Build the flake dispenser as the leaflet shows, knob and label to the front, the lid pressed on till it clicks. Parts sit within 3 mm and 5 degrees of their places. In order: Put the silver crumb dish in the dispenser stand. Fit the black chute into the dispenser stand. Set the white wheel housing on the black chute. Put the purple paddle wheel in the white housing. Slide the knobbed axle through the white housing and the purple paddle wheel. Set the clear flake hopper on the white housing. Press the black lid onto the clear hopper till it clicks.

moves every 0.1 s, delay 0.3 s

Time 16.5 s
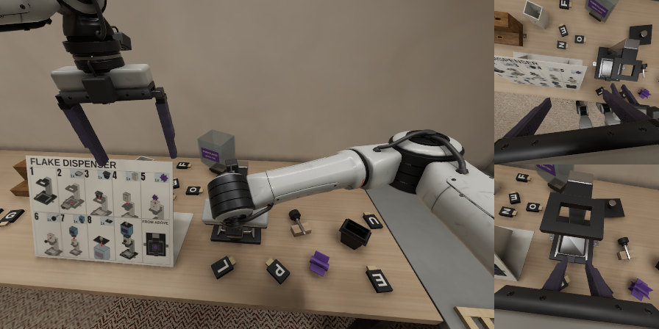C537 R496606331502590544600501493044e569541311 L442558333500600500598500519128e405502269

R524456503492500500500
R530460505492500500500
R538470507492500500500
R545481507493501500500
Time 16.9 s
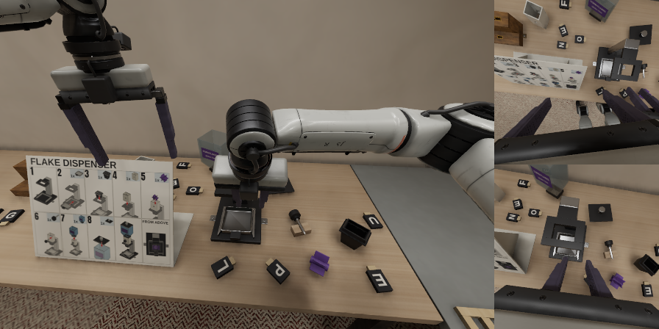C537 R504586332501594534600501493044e578531309 L442558333500600500598500519128e405502269

R548492508493501500500
R547498508494500499500
R538501506495500499500
R526501504497500500500
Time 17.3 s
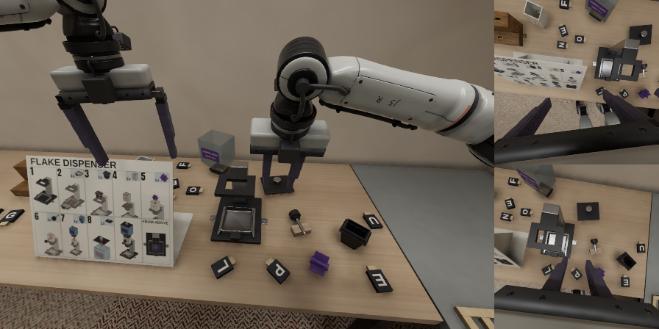C537 R523576335501597523600501493044e593529303 L442558333500600500598500519128e405502269

R513500503498500500500
R504500501
hold
hold
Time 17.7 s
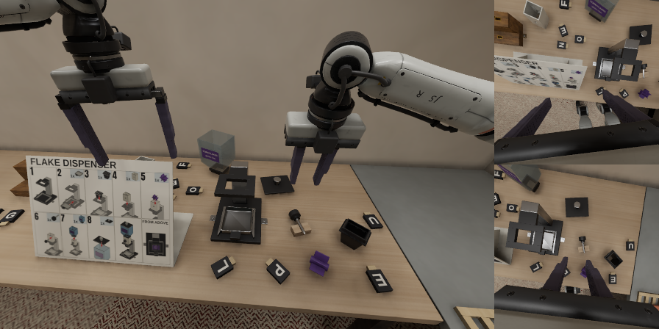C537 R535576337500598518600501493044e602531299 L442557333500600500598500519128e405502269

B500500501
B495500509
B487500525
R499499499 L499499498 B479499542
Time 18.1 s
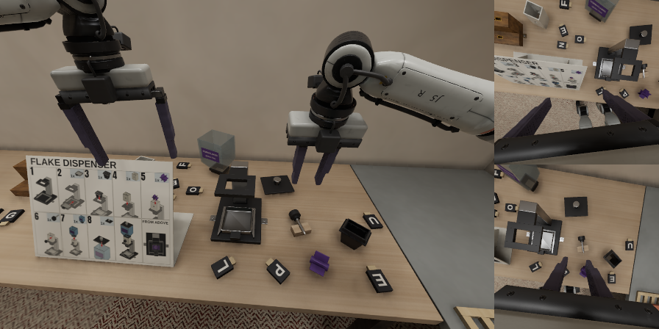C537 R535576337501598518600500493044e602530299 L442557333500600500598500519128e405502269

L498499497 B473499555
R499499500 B468498563
R499500500 B467498566
L500499499 B469498563
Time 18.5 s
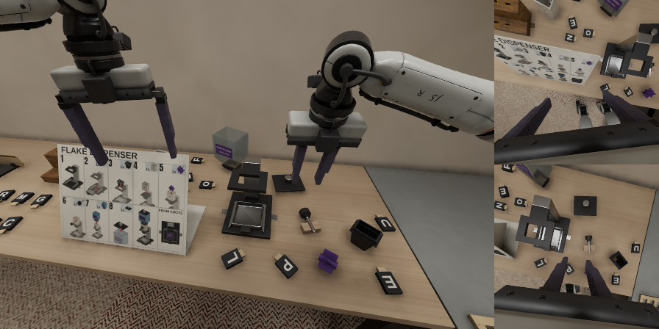C537 R535576337501598517600500493044e602530299 L442558333500600500598500519128e405502269

B473499554
B479499541
B487499526
R502500501 L502501502 B497500510
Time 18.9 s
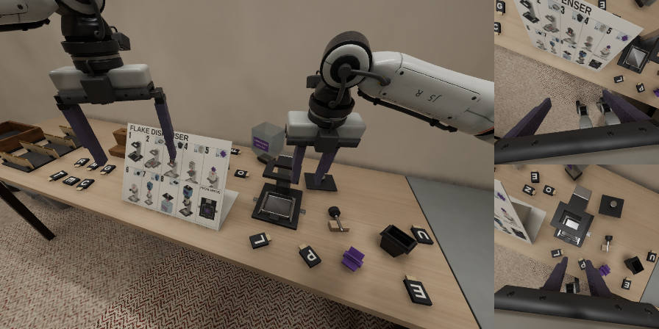C537 R535576337501598518600500493044e601530299 L442557333500600500598500519128e404502269

B509500500
B521500498
B533500500
B544500501
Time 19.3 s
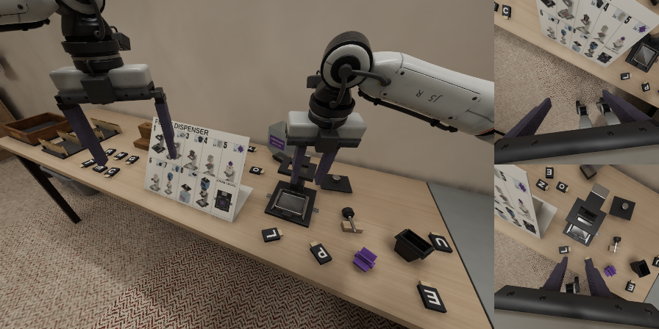C536 R535576337501598518600500493044e601530300 L442557333500600501598500519128e405502269

B553500501
B559500501
B562500501
R500501500 B562500500
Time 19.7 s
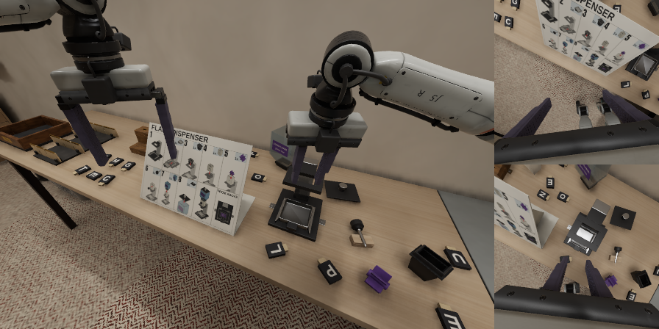C537 R535576337501598518600500493044e602530299 L442558333500600500598500519128e405502269

B561500500
B557500501
B550500501
B540500500
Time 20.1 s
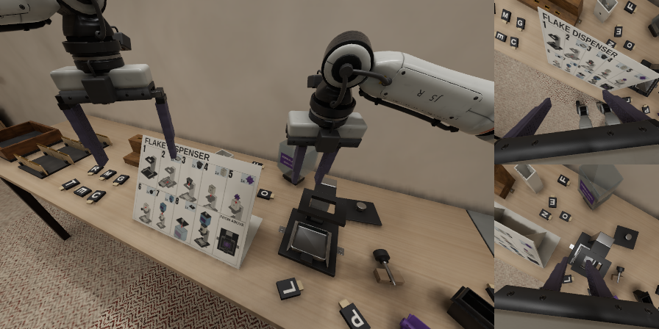C537 R535576337501598518600500493044e602530299 L442558333500600500598500519128e405502269

B529500500
B517500500
B506500499
B500500493
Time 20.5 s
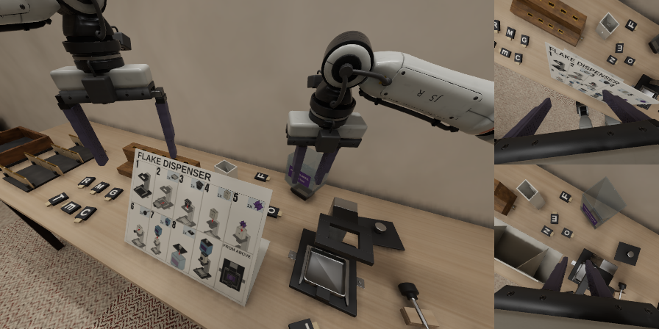C537 R535577337501598517600500493044e602530298 L442558333500600500598500519128e405502268

B499500484
B501500472
R501500501 L501500502 B502500462
B501500453
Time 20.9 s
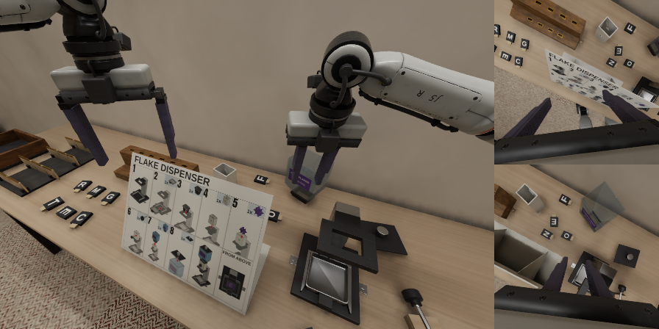C537 R535576337501598518600500493044e602531299 L442558333500600500598500519128e405502269

L502500500 B501500445
R501500499 B501500437
R501500500500501500500 B502500431
B502500427
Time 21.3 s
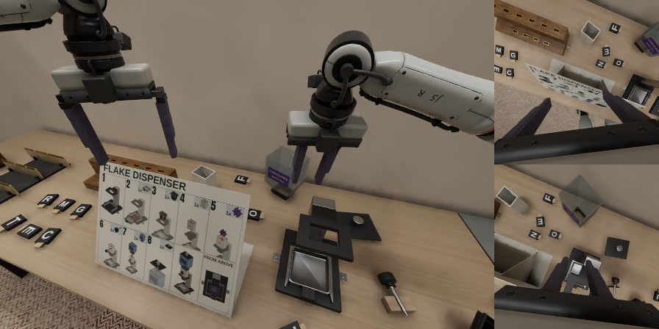C537 R535576337501598518600500493044e602530299 L443558333500600500598500519128e405502269

R501500500 B501500424
B501500422
B501500421
B501500422
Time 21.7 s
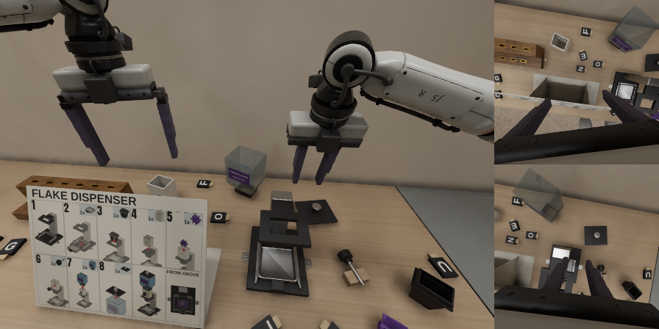C537 R535576337501598518600500492044e602530298 L443558333500600500598500519128e405502269

B501500425
B502500429
B502500434
B501500440
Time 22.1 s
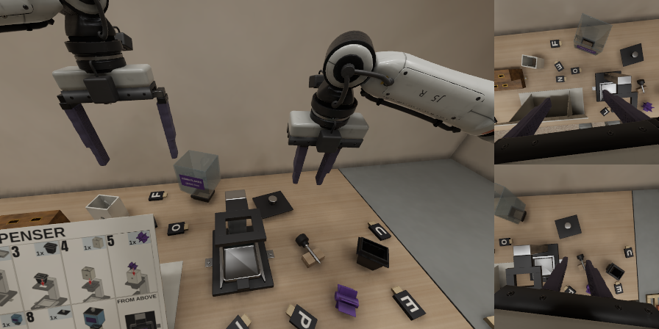C537 R535576337501598518600500492044e602530298 L443558333500600500598500519128e405502269

B500500448
B500500457
R499500500 B501500467
L499500500 B501500477
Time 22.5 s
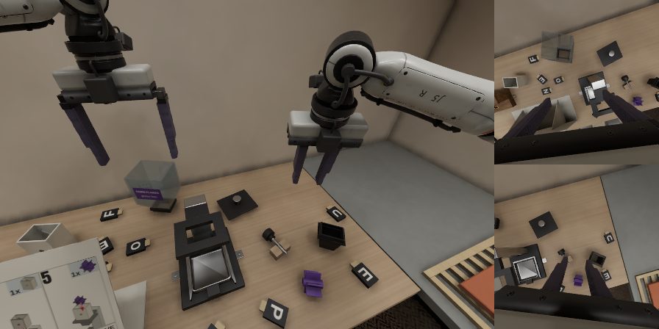C537 R535576337501598518600500492044e602530298 L443558333500600500598500519128e405502269

B500500487
R498500500 L498500499
hold
L499500500
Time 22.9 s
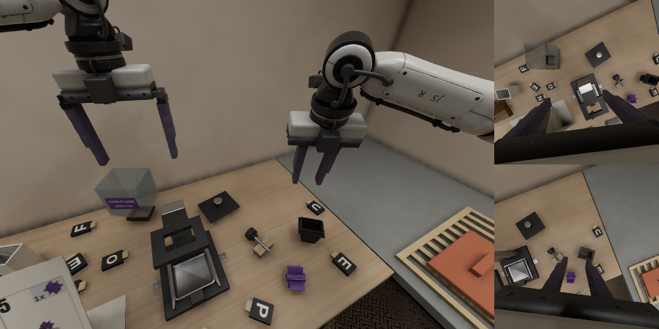C537 R535576337501598518600500492044e602530298 L443558333500600500598500519128e405502269

R500500500500499500500
hold
hold
hold
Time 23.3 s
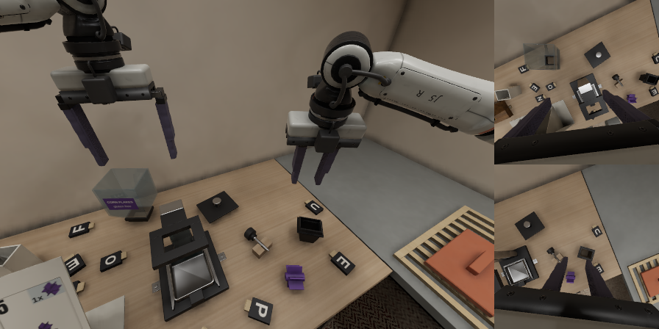C537 R535576337501598518600500493044e602530299 L442558333500600500598500519128e405502269

R505509501498502500540 L487501500
R510519502496503500540 L473502500
R514529504494505501540 L460503500
R517536505492506501538 L452503501
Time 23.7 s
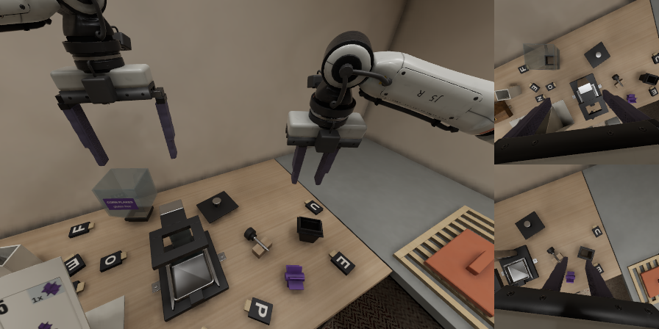C537 R536578337501599517600500492044e602531299 L440558333500600500598500519128e404502268

R519540504492506501500 L448504501
R518540504493506501500 L447504500e482506488
R513537503495505501500 L449504500e486505489
R508533502497503500500 L453503500e489505492
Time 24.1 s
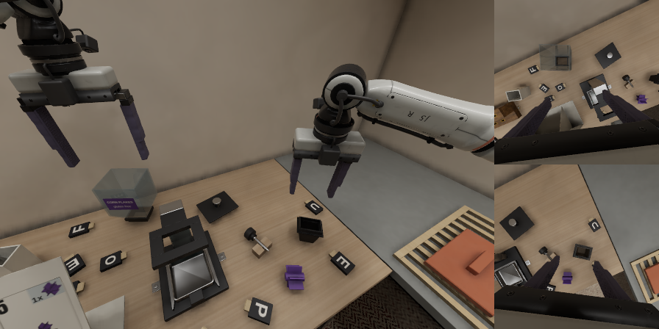C537 R543593339501600506599500484097e606538297 L421559333500600500598500519128e395506264

R504524501499501500500 L464503500
R501516500 L476501500
R500508500500500500500 L489500500
R500503500 L497500500
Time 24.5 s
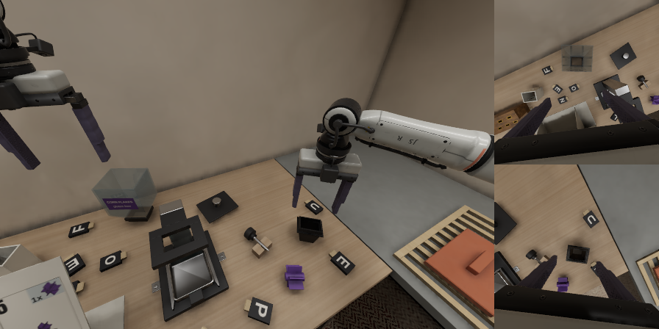C537 R547606340500600500598500479097e607543295 L401560333501600500598499519128e390508260

hold
hold
R500500500
hold
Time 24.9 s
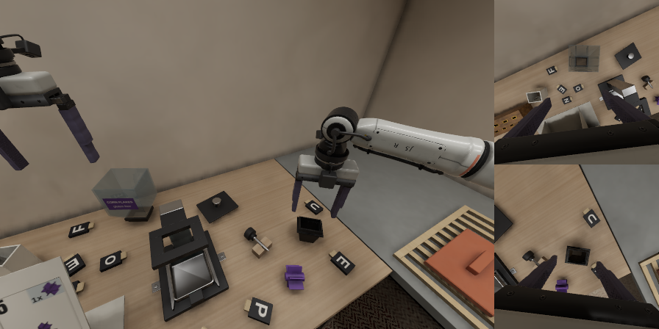C537 R547609340500600500598500479097e607544295 L398561333500600500598500519128e389508260

hold
R501510499
R502521498
R502527498
R501527499
R501523500
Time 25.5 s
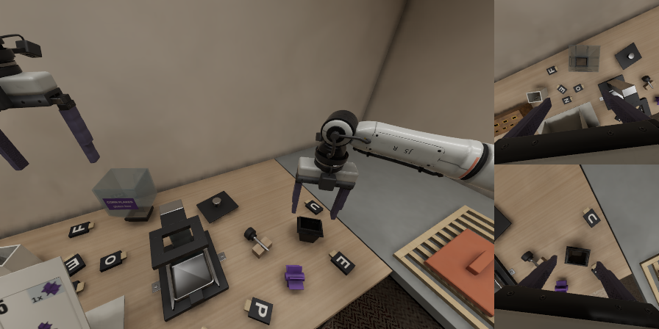C537 R547613339500600500598500479097e608546295 L398561333500600500598500519128e389508260

R500517500
R500510500
R500504500
hold
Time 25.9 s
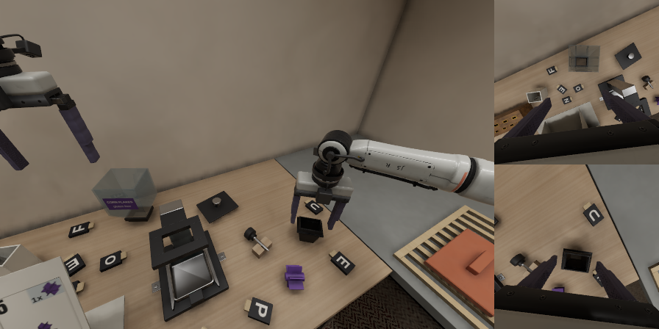C537 R547623339500600500598500479097e607550294 L398560333500600500598500519128e389508260

hold
R500500500500500500460
R500500500500500500460
R500500500500500500460
hold
R500500500500500500460
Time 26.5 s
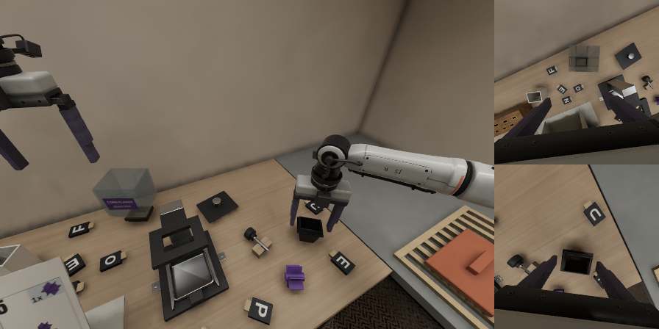C537 R548624339500600500598500479097e607550294 L398560333500600500598500519128e389508260

R500500501500500500460
R500500501500500500490
R500500500500500500490
R500498500500500500490
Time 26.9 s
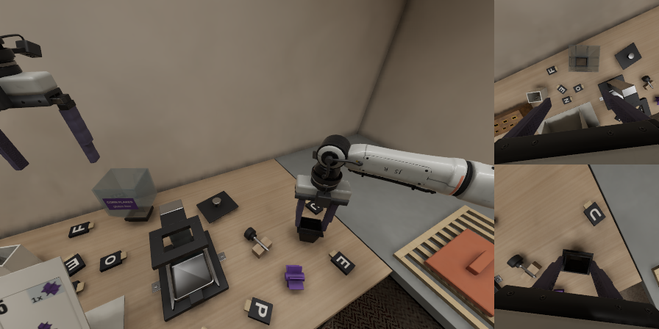C537 R548624339500600500598500479066e607550294 L398560333500600500598500519128e389508260

R500488500
R498475499
R492465497500498500500
R485461494500496500500e493484507
R475461491500494500500e487483511
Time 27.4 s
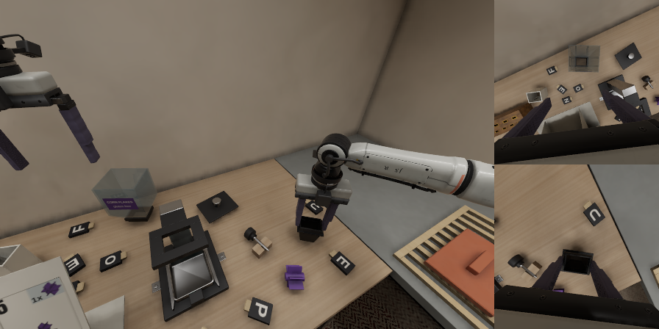C537 R547621339500600500598500479066e608548294 L398560333500600500598500519128e389508260

R468463488500492500500e483484513
R465464487499491500500
R465463488499491500500
R465463488500491500500
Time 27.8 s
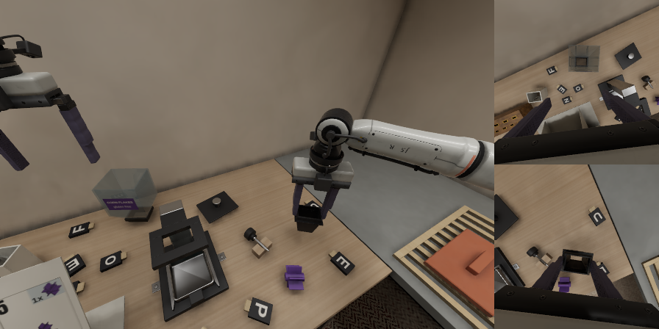C537 R539605336500600501599500486066e603542299 L398561333500600500598500519128e389508260

R465464487500491500500
R463466487500490500500e470476511
R462468487500490500500e469470508
R460471486500491500500e466475507
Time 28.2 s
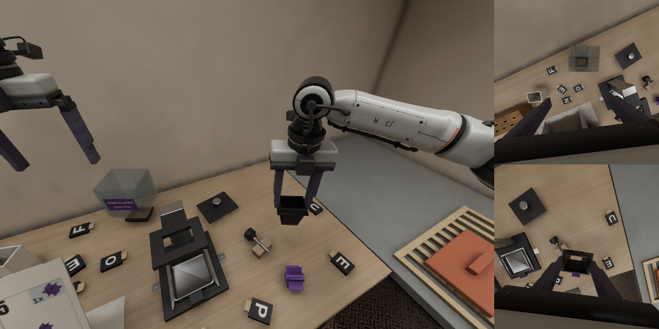C537 R524589331500600500600500500066e591535305 L398561333500600500598500519128e389508260

R458475484499491501500e465473504
R456480484499490501500e462474502
R454484484500490501500e459484502
R452490483500490501500e456493502
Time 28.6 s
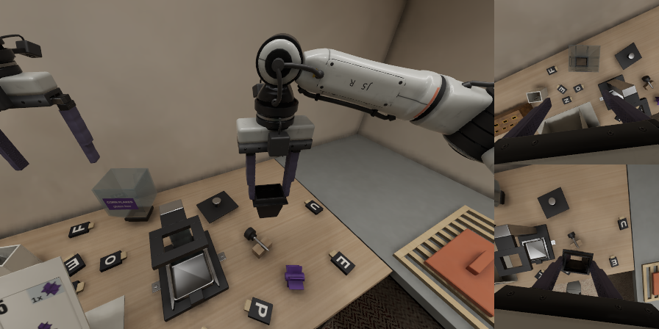C537 R507575324501600500599499515066e576522308 L398561333500600500598500519128e389508260

R451494483500491500500e455494499
R451497483501491500500
R452500482501491501500
R455504483500491501500
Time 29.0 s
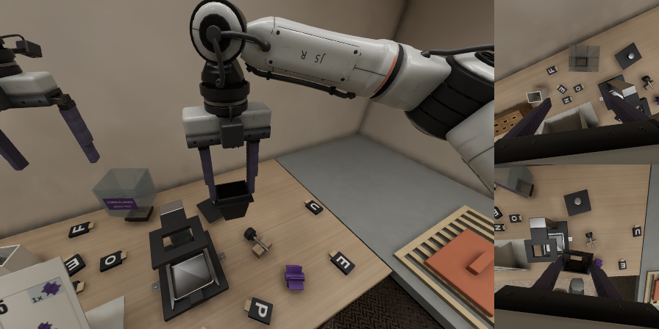C537 R487569317500600499596500529066e556517308 L398561333500600500598500519128e389508260

R461509486500493501500
R476514492500496501500
R491515497
R499510500
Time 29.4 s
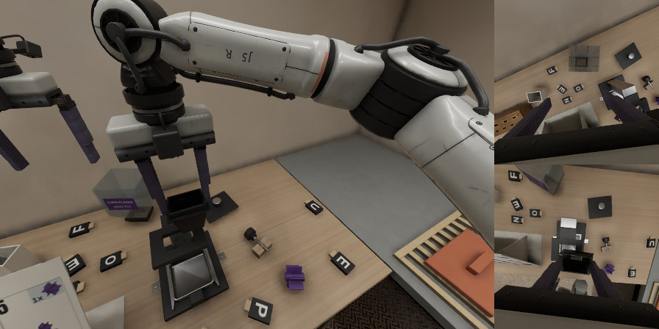C537 R466569310501600499591500542066e538517305 L398561333500600500598500519128e389508260

R500504501
R500501500
hold
hold
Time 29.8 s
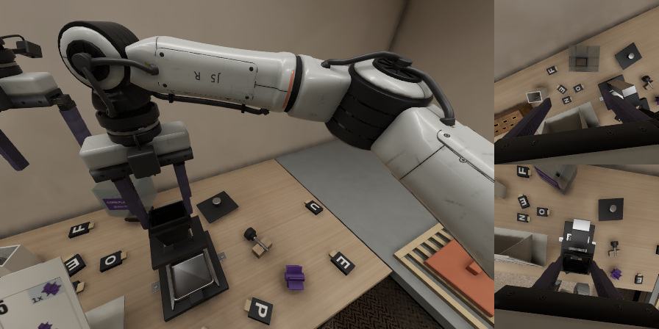C537 R462574308500600500590500544066e536519305 L398561333500600500598500519128e389508260

hold
R501505500500499500500
R501512500
R501518500
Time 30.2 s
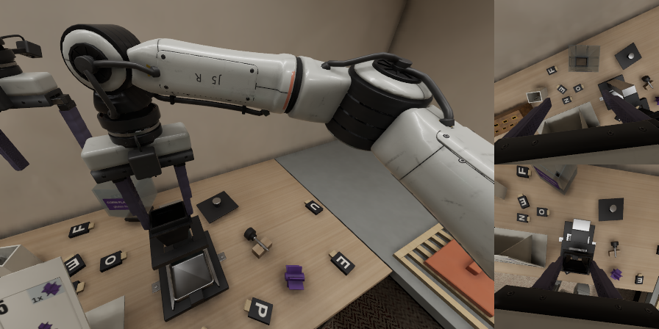C537 R462575308500600500590500544066e536519305 L398561333500600500598500519128e389508260

R501521500
R500522501
R500520500
R500516500
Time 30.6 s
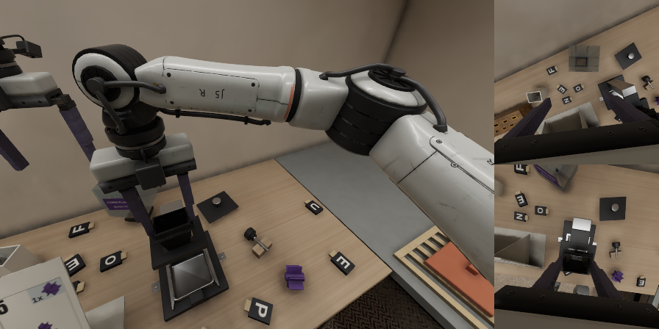C537 R462582308500600500590500545066e537523307 L398561333500600500598500519128e389508260

R500512500
R500509500
R500508500
R500505500
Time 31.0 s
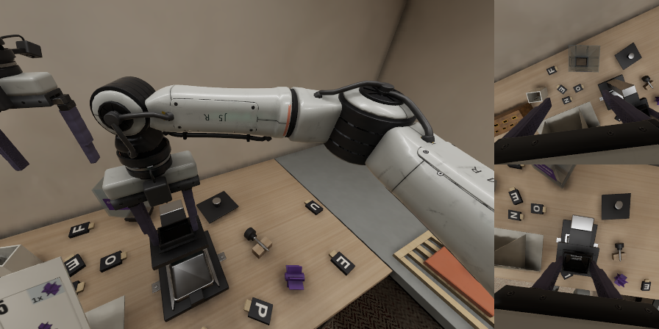C537 R462589308500600500590500544066e537527307 L398561333500600500598500519128e389508260

R500503500
hold
hold
R500502500500499500521
R500500500
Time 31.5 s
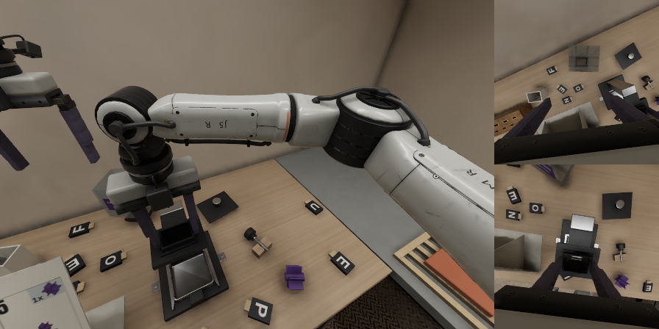C537 R462591308500600500590500544066e537528308 L398561333500600500598500519128e389508260

R500500500500500500500
hold
hold
hold
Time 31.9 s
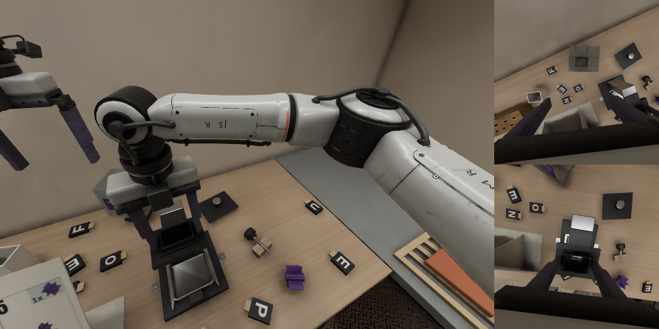C537 R462591308500600500589500545087e537527307 L398561333500600500598500519128e389508260

hold
R500486500 L495503498500496500460
R500472500 L489507496500492500500
R502463502501501500500 L483511493500487500500
R506463507501503500500 L479514492500484500500
R518480519502508500500 L478516491500482500500
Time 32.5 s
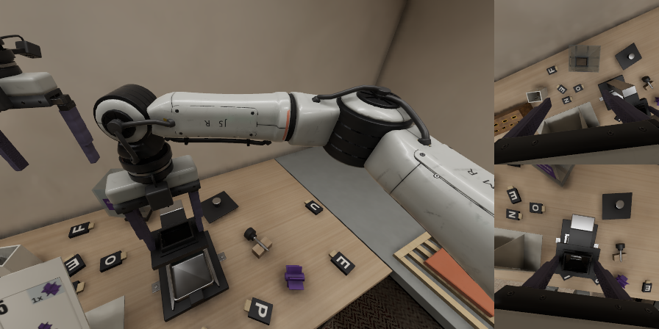C537 R462587308500600500589500545087e537524307 L397562332500600500597500523128e388509259

R530502532503514501500 L477516491500482500500
R536514539503517502500 L478515491500482500500
R537517540504517501500 L478515491500482500500
R537517539504516500500 L477516491500482500500
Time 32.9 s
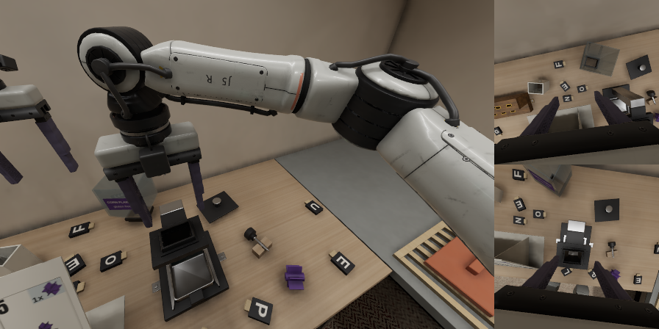C537 R468576314500600503593499537087e544520308 L388568329500600500589500546088e382512254

R537517539504516500500 L476516491500482500500
R537517540505517500500e529505501 L477515491500482500500
R537517539505517500500e525504500 L478515491500482500500
R536516538504516500500 L477515490500482500500
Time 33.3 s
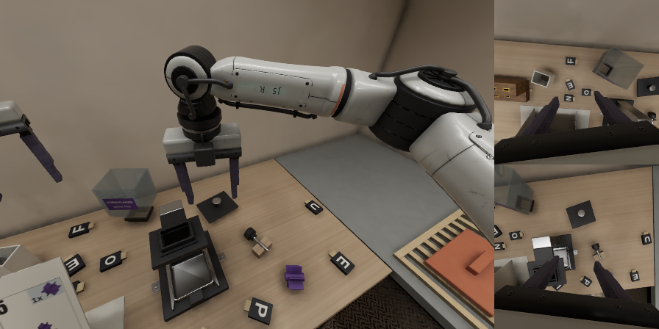C537 R484583331499600508599500512087e559524310 L378575325500600500573500568088e378516250

R534515535504515500500 L477515490500482500500
R526512527503512499500 L477515491500482500500e495504493
R518508518502508499500 L477515491500482500500
R509504509 L477515491500482500500
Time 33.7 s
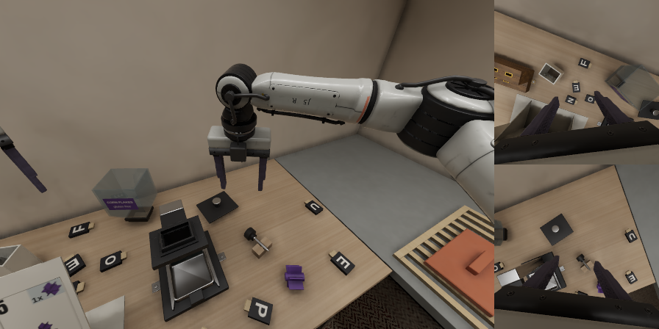C537 R500590348502599514599500487087e569527310 L368581321500600500551500586088e374519245

R502501503501501500500 L477516491500482500500
L477515491500482501500
L477515491500482501500
L477516491500482500500
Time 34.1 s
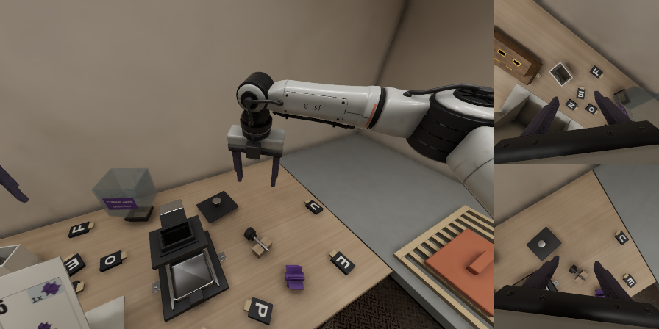C537 R506593355504599516597500477087e571528310 L358588317501600500526500597088e372521243

L478517491500483500500
L480523492500485500500
L484527494500487500500
L491525496500492500500
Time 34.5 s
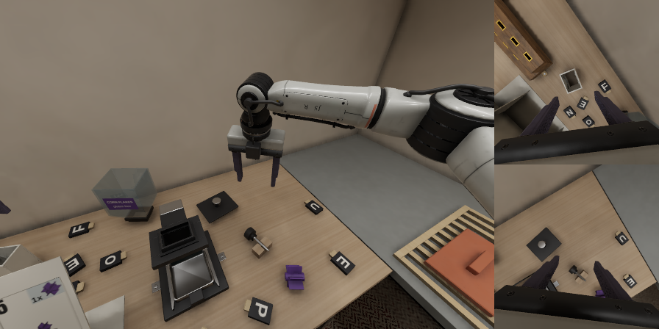C537 R506593355504599517597500477087e571528310 L347595313500600500498500600088e371525241

L496519499
L499511500
hold
hold
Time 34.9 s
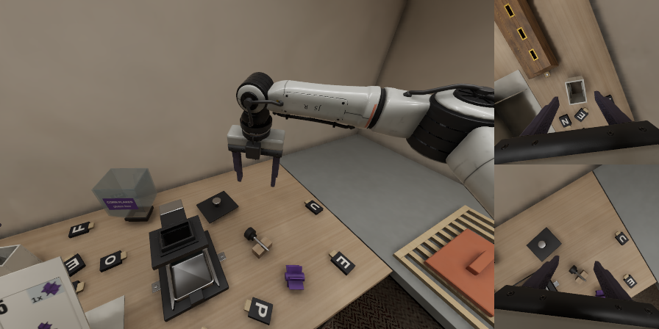C537 R506593355504599517597500477087e571528310 L342605310501600500483500598088e370529242

L500500500
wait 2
L502509499500499500500
L503518499
L502523499500499501500
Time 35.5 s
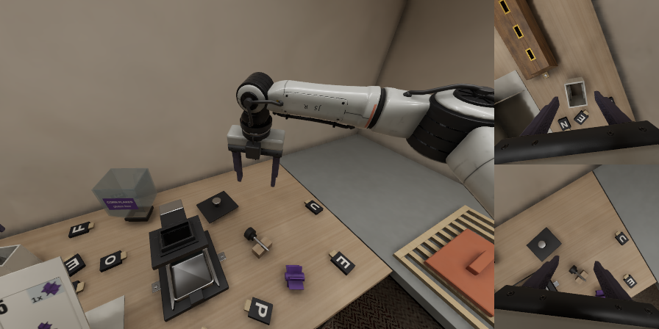C537 R506593355504599517597500477087e571528310 L342607310500600500483500599088e370530242

L501524500e500506503
L501525500e501506505
R501500500 L500524500
L500519500
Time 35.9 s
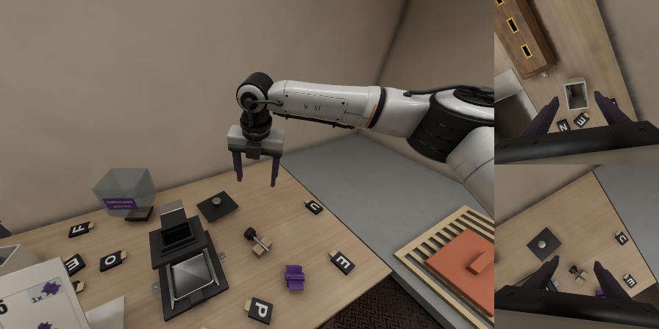C537 R506593355504599517597500477087e571528310 L343615310499600500481500598088e370532242

L500514500
L500508501
hold
hold
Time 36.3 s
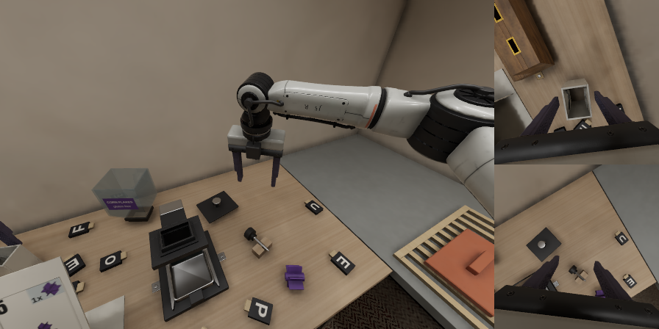C537 R506593355504599517597500477087e571528310 L343624310499600500481500598088e371535244

hold
L500500500500500500460
L500500500500500500460
L500500500500500500460
hold
L500500500500500500460
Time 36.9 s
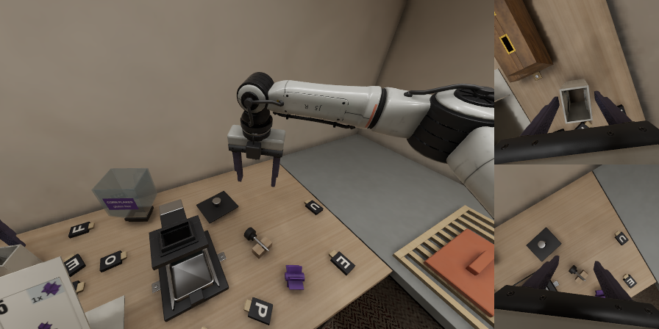C537 R506593355504599517597500477087e571528310 L343626310499600500481500598088e371536244

L500500500500500500460
L500500500500500500490
L500500500500500500490
L500493500500500500490
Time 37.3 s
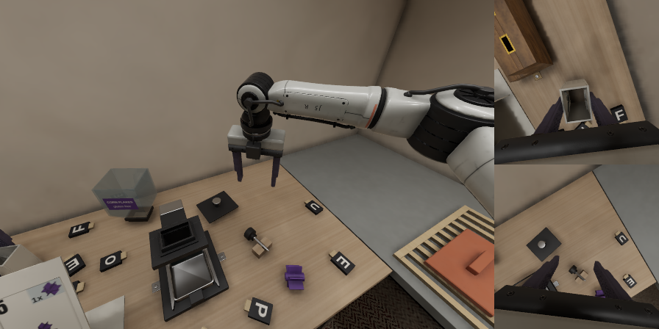C537 R506593355504599517597500477087e571528310 L343626310499600500481500598058e371536244

L501481500
L507471500
L517466499500499500500
L530467499499498499500
L540472499499497499500
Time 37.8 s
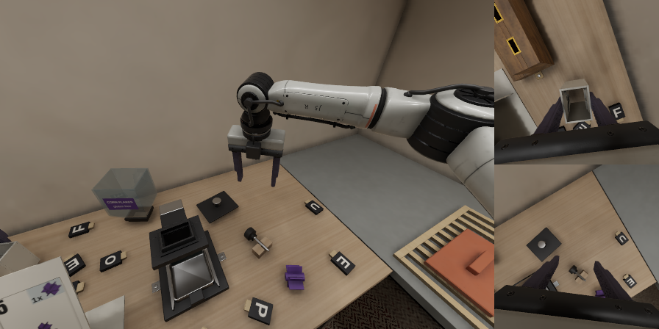C537 R506593355504599517597500477087e571528310 L344619310499600500482499598058e370533242

L545476499500497500500
L547477499500497500500
L547477499500497499500
L547477499499497499500
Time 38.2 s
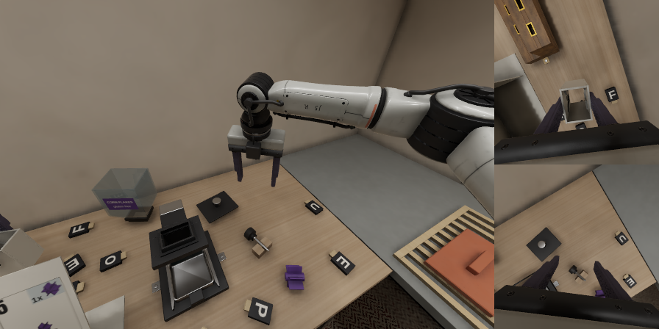C537 R506593355504599517597500477087e571528310 L360606310499600500478500597058e369527236

L547477499499497499500
L547477500500497499500
L547477500500497499500
L547477499500497499500
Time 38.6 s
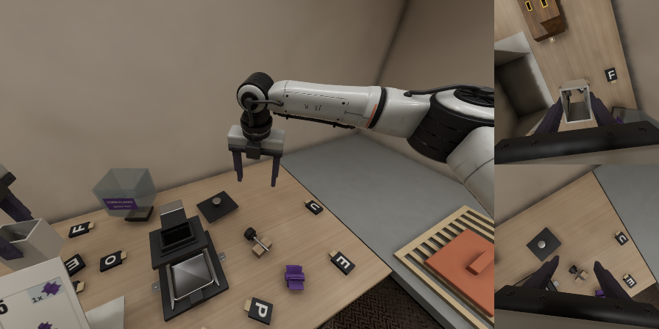C537 R506593355504599517597500477087e571528310 L380596309499600500473500596058e369523236

L547477499500497500500
L547478499499497500500
L547477499499497499500e514482517
L547477499500496499500e515481515
